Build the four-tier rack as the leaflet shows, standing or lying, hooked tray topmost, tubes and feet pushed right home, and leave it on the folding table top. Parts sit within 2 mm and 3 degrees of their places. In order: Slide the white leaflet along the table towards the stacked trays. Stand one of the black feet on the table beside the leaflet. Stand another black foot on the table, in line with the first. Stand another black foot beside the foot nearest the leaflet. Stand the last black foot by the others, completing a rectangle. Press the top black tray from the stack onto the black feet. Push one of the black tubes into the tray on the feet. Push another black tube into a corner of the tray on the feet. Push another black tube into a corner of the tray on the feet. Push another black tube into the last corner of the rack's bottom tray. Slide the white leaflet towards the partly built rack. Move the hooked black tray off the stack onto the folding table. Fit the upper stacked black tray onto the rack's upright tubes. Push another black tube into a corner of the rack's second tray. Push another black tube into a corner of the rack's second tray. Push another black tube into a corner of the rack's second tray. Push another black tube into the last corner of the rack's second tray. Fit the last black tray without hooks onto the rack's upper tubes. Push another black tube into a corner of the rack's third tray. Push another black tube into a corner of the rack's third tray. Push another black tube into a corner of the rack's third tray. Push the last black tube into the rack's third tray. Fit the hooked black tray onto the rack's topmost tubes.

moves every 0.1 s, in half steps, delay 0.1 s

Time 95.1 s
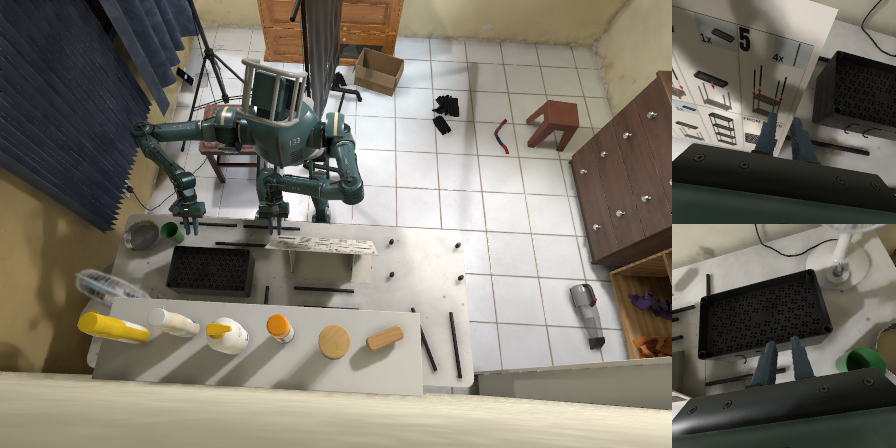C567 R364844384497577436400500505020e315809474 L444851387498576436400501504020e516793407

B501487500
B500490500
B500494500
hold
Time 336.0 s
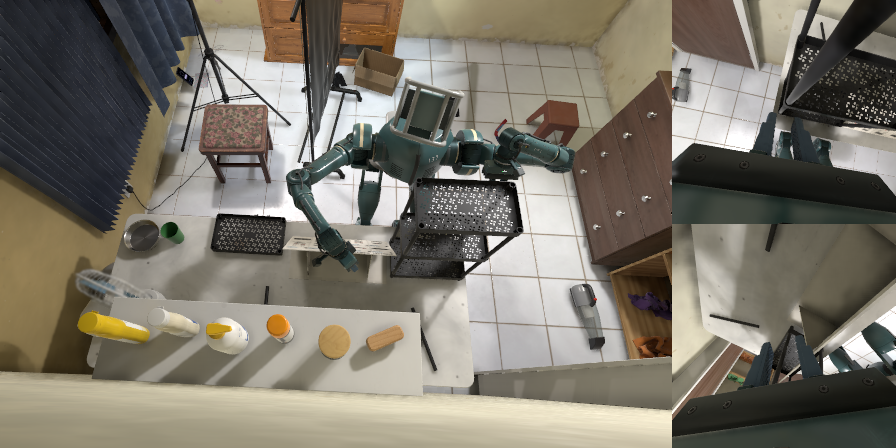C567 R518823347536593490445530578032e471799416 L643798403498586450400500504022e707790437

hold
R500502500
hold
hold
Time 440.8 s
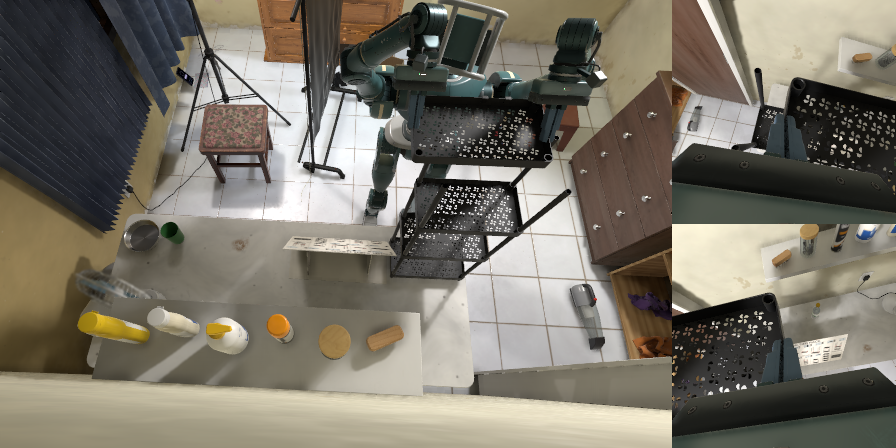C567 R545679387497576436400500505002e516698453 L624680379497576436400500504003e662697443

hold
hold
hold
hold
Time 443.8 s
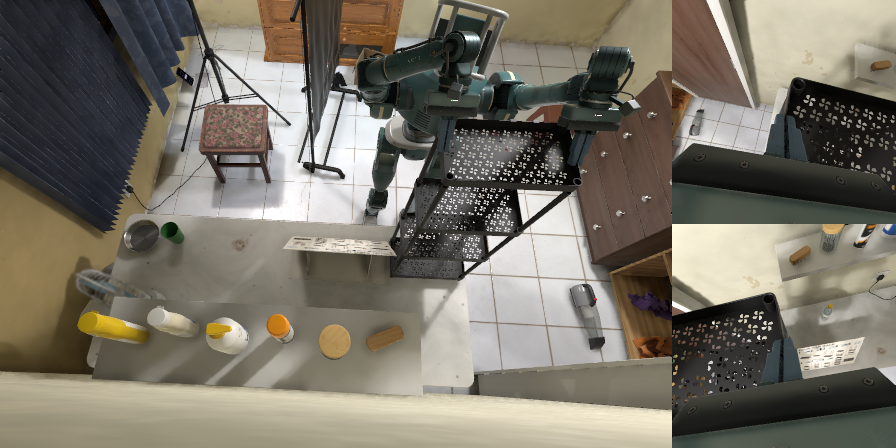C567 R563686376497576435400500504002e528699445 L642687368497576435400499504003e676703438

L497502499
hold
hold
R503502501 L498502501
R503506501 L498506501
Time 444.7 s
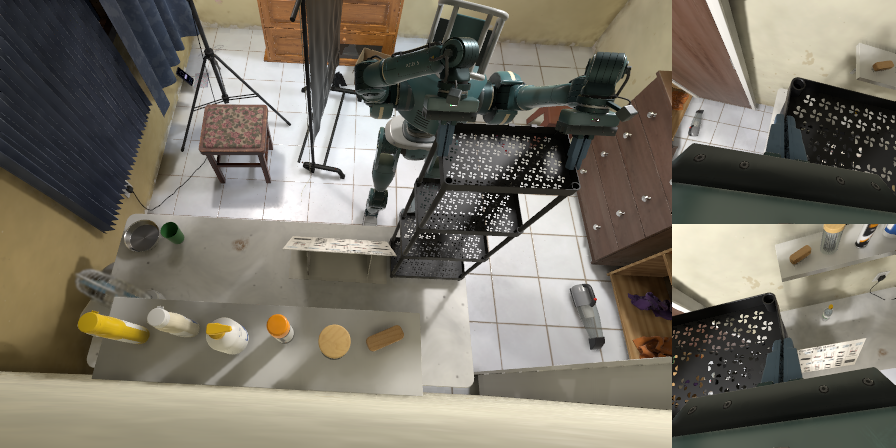C567 R563688375497576435400500504002e526700444 L641690367497576435400499504003e678704438

R502510499 L498510501
R502510499 L498510501
R501508502 L498508501
L498504501498500501500
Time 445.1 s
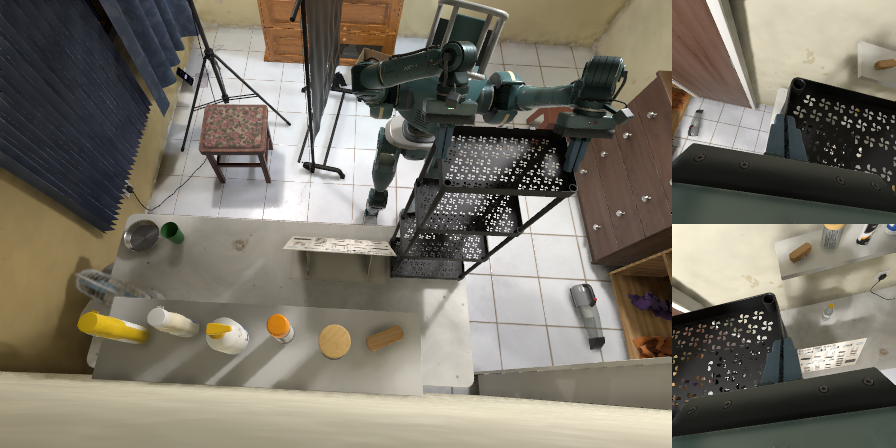C567 R563691375497576435400500504002e523701444 L641692367497576435400499504003e680705437

R503502501 L500502500
hold
hold
hold
R502502499501498502520 L497502499500500500519
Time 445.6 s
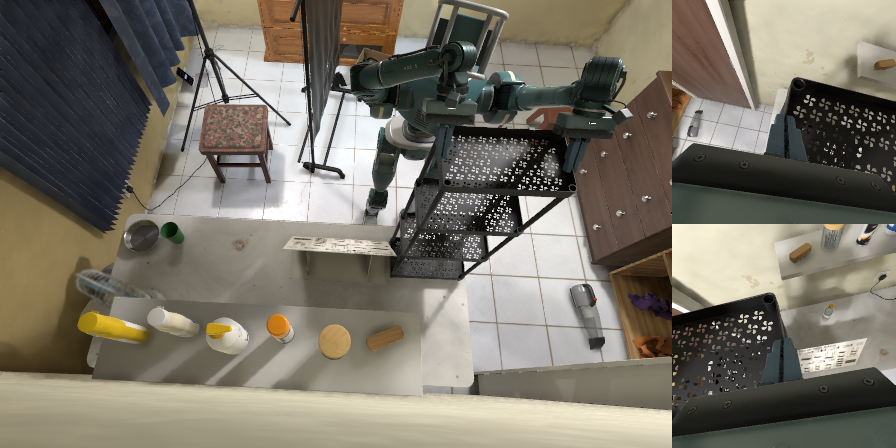C567 R563691375497576435400500504002e523701444 L642692367497576435400499504003e681706437

hold
R499500498
hold
hold
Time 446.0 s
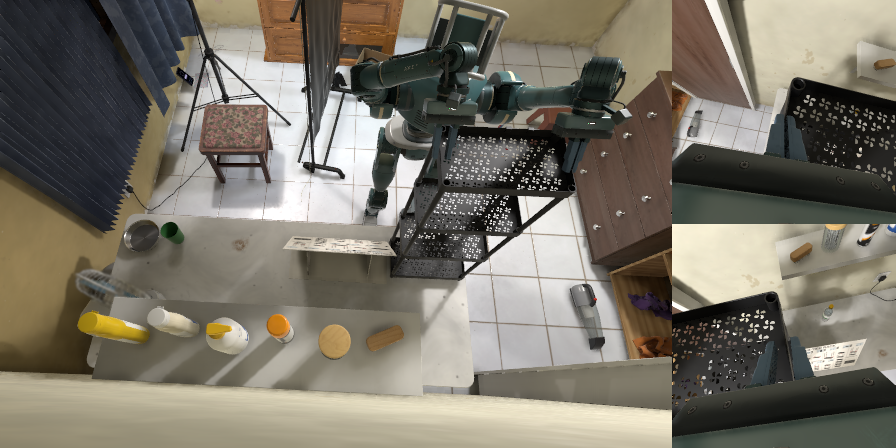C567 R564691375497576435400499504022e523701444 L641692367497576435400499504003e680706437

hold
hold
hold
hold
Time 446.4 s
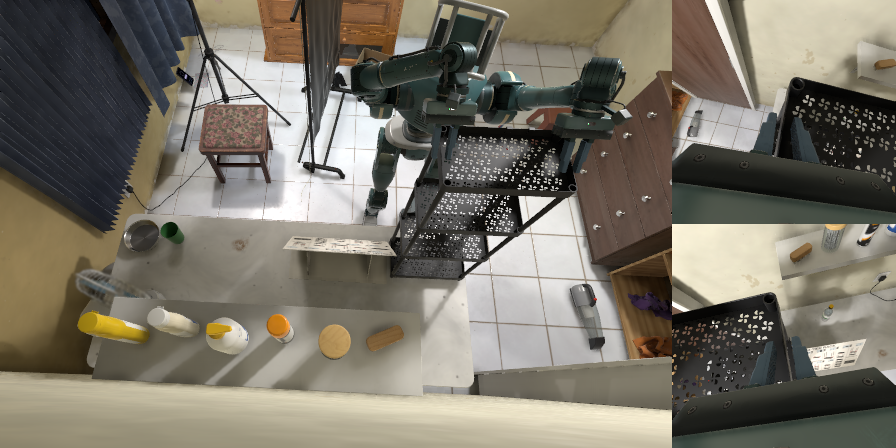C567 R563691375497576435400499504022e523701444 L641693367497576435400499504022e680706437

hold
hold
R501460508 L501460508
R500424519 L502422518
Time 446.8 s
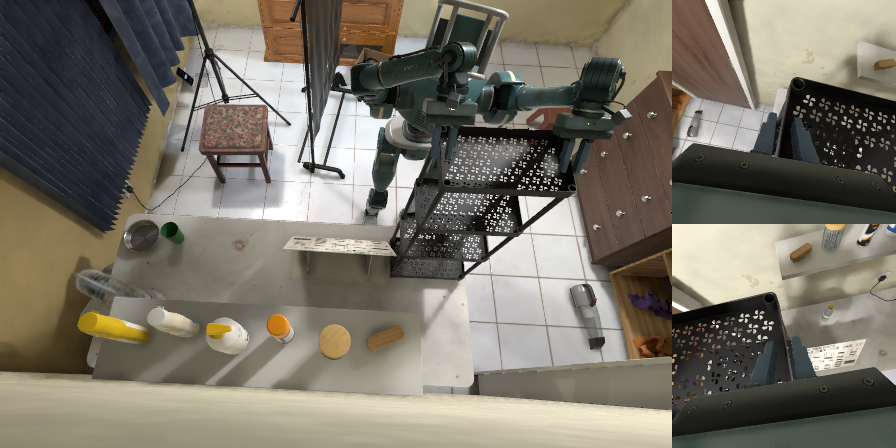C567 R563690375497576435400499504022e523701444 L641692367497576435400499504022e681706437

R495426537 L506426538
R488450552 L513450553
R481476569e461484536 L524476568e535488535
R474500587e422492538 L534500584e571502538
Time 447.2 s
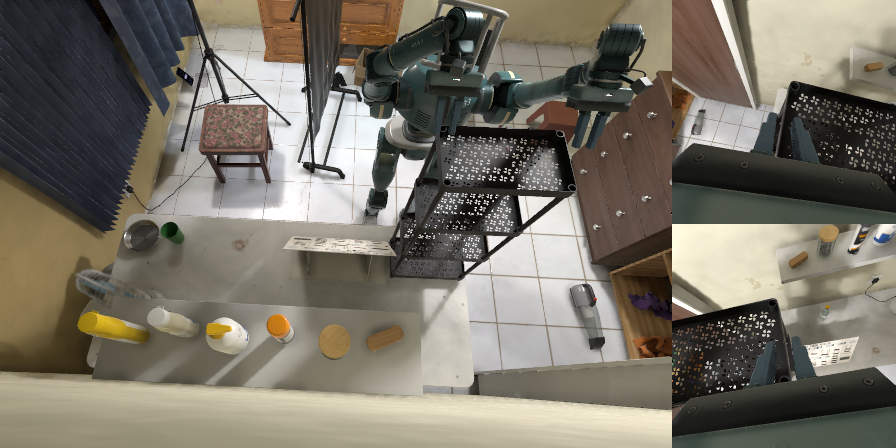C567 R562676384497576435400499503022e533696449 L643678376496576435400499504022e672699442

R470516594e413502535 L539516593e583514536
R471522592e421506534 L536522589e577518536
R479520570e442504529 L526520567e557512532
R485514545e465502522 L518514542e534506527
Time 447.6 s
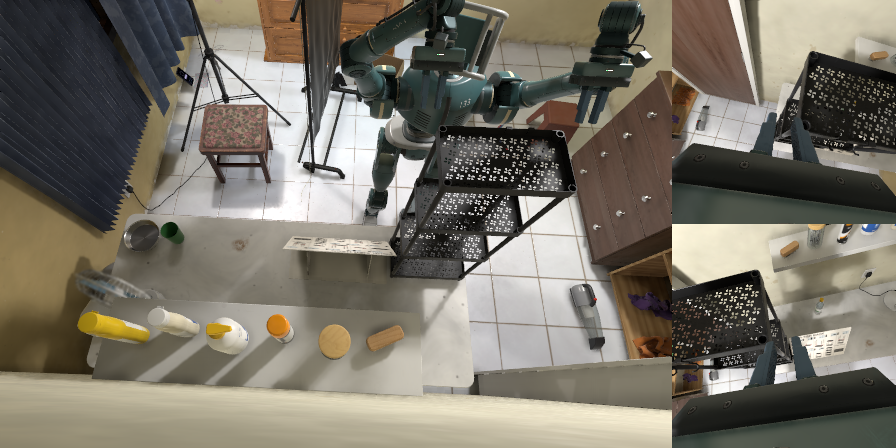C567 R556680404497575434400499504022e516696457 L651681395497575434400499504022e688701450

R492508520e485500513 L508508518
hold
hold
hold
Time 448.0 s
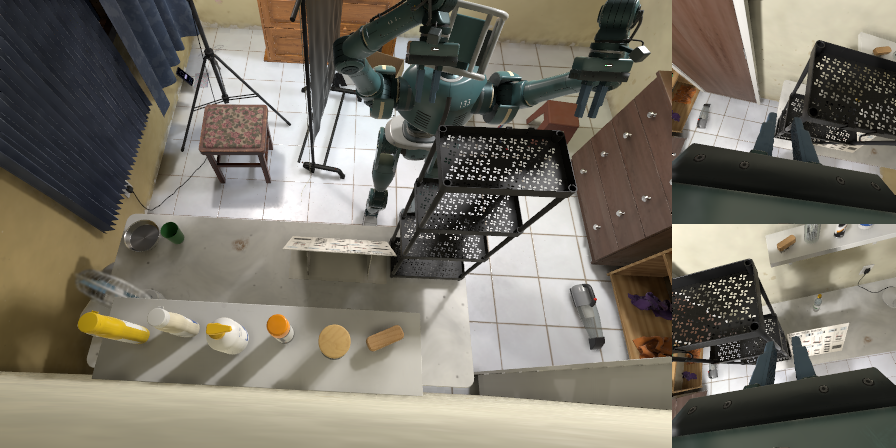C567 R555681408497576435400499504022e511696461 L653683399497576435400499504022e693702453

hold
hold
hold
hold
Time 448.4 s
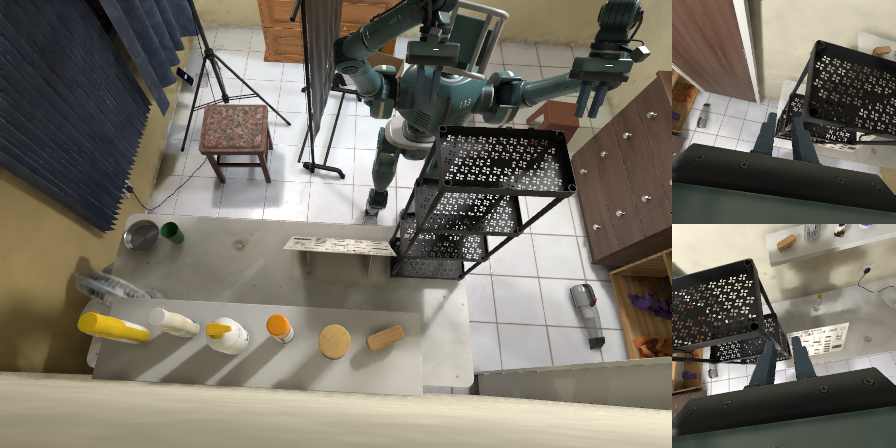C567 R555681408497576435400499504022e511696461 L653683399496576435400499504022e693702453

hold
hold
hold
hold
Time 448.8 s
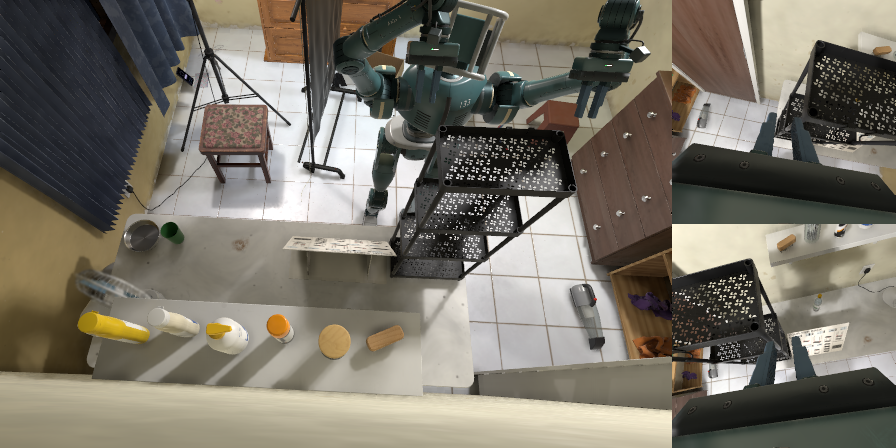C567 R555681408497576435400499504022e511696461 L653683399496576435400499504022e693702453

done
